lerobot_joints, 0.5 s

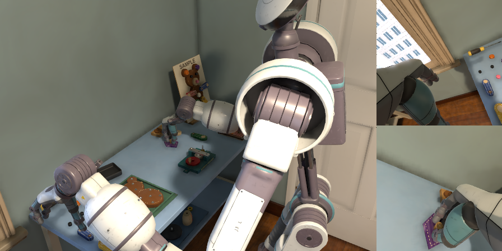R joints 14 28 -1 101 5 -73 40, 624 -442 29, 1 0 -100, 85 -53 1, 12, tips 22 40 153, 34 73 155, 9 73 155. L joints 23 31 6 116 31 -91 8, 624 397 241, 0 0 -100, -100 0 0, 119, tips 21 13 152, 30 -130 154, 6 -130 154. Torso joints 554. Base. Camera -65 1046 1045, 32 -81 -50, -94 -34 -4
{"right_j1.pos": 13.5, "right_j2.pos": 27.7, "right_j3.pos": -1.5, "right_j4.pos": 101.4, "right_j5.pos": 5.3, "right_j6.pos": -73.1, "right_j7.pos": 40.1, "right_grip.pos": 10, "right_thumb_x.pos": 21.5, "right_thumb_y.pos": 40.4, "right_thumb_z.pos": 153.5, "right_index_x.pos": 33.8, "right_index_y.pos": 73.0, "right_index_z.pos": 155.3, "right_middle_x.pos": 8.8, "right_middle_y.pos": 73.4, "right_middle_z.pos": 155.0, "left_j1.pos": 23.2, "left_j2.pos": 31.2, "left_j3.pos": 6.0, "left_j4.pos": 115.5, "left_j5.pos": 30.9, "left_j6.pos": -90.9, "left_j7.pos": 8.2, "left_grip.pos": 100, "left_thumb_x.pos": 21.4, "left_thumb_y.pos": 13.5, "left_thumb_z.pos": 151.9, "left_index_x.pos": 30.0, "left_index_y.pos": -129.6, "left_index_z.pos": 153.6, "left_middle_x.pos": 5.8, "left_middle_y.pos": -130.1, "left_middle_z.pos": 154.5, "t1.pos": 553.7, "forward.pos": 0.0, "left.pos": 0.0, "turn_left.pos": 0.0}

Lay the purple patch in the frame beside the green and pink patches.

{"right_j1.pos": 13.5, "right_j2.pos": 27.7, "right_j3.pos": -1.5, "right_j4.pos": 101.4, "right_j5.pos": 5.3, "right_j6.pos": -73.1, "right_j7.pos": 40.1, "right_grip.pos": 0, "right_thumb_x.pos": 22.4, "right_thumb_y.pos": 50.4, "right_thumb_z.pos": 150.2, "right_index_x.pos": 33.1, "right_index_y.pos": 68.0, "right_index_z.pos": 153.5, "right_middle_x.pos": 8.9, "right_middle_y.pos": 69.0, "right_middle_z.pos": 153.3, "left_j1.pos": 23.2, "left_j2.pos": 31.2, "left_j3.pos": 6.0, "left_j4.pos": 115.6, "left_j5.pos": 30.9, "left_j6.pos": -90.9, "left_j7.pos": 8.2, "left_grip.pos": 100, "left_thumb_x.pos": 21.3, "left_thumb_y.pos": 13.5, "left_thumb_z.pos": 151.9, "left_index_x.pos": 30.0, "left_index_y.pos": -129.6, "left_index_z.pos": 153.6, "left_middle_x.pos": 5.8, "left_middle_y.pos": -130.1, "left_middle_z.pos": 154.5, "t1.pos": 553.7, "forward.pos": 0.0, "left.pos": 0.0, "turn_left.pos": 0.0}
